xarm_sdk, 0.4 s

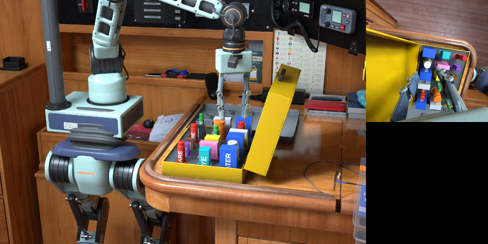R -167 -478 191, -1 -1 -100, -41 91 -1, 54. Base. Camera -1704 -760 720, 91 26 -34, 27 -96 -1
arm.set_servo_cartesian([-167.1, -478.0, 191.2, -179.6, -0.6, -156.1])
arm.set_gripper_position(332)
base.move(0.0, 0.0, 0.0)

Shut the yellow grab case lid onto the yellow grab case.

arm.set_servo_cartesian([-153.0, -476.5, 263.6, -179.4, -1.1, -138.8])
arm.set_gripper_position(595)
